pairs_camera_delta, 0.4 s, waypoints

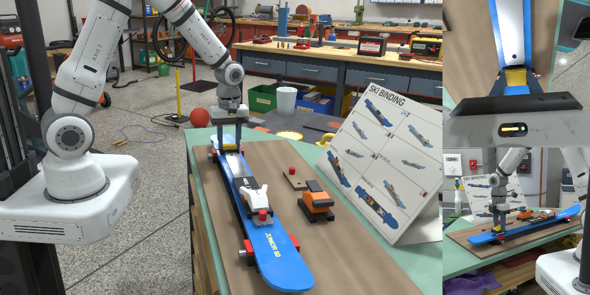R 25 -10 1152, 1 92 40, -99 7 -16, 43. Camera 1411, 0 -92 -40

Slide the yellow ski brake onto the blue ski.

position x=+21 y=+47 z=-107 rotation rx=+0.0 ry=+0.0 rz=-0.1 grip=-10
